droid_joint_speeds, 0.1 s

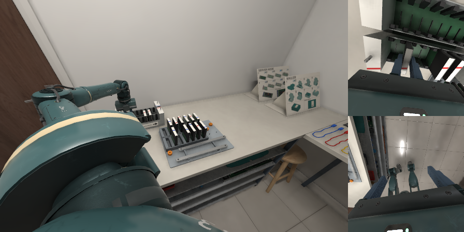R joints 114 37 -91 107 -67 97 -108, 397 -124 313, 0 0 -100, 0 -100 0, 110. L joints 94 108 -105 73 -88 79 39, 202 716 95, 0 0 -100, 96 -28 0, 20. Torso joints 394. Base. Head 54 36. Camera 81 71 538, 48 65 -59, 81 -59 0

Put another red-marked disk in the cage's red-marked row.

[0.00, 0.00, 0.00, 0.00, 0.00, 0.00, 0.00, 0.00, -0.01, 0.01, -0.02, 0.02, 0.00, -0.02, 0.01, 0.77, 0.000, 0.000, 0.000, 0.00, 0.00, 0.00]
